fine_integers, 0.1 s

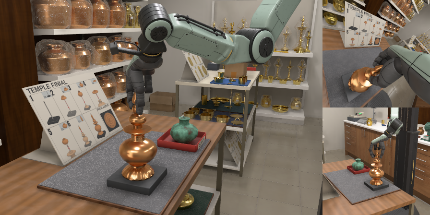R 538 364 251, 0 -1 -100, 57 -82 1, 37, tips 20 28 149, 31 85 150, 8 83 150, -13 48 75. Camera 204 1152 476, 30 -92 -26, -95 -32 1
53825,36363,25117,29951,9274,36,3710,1978,2791,14887,3091,8488,15007,782,8335,15023,-1345,4820,7500

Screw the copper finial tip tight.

53863,36378,25112,29951,9278,35,3572,1933,2896,14887,3100,8376,15052,779,8369,15021,-1345,4814,7822
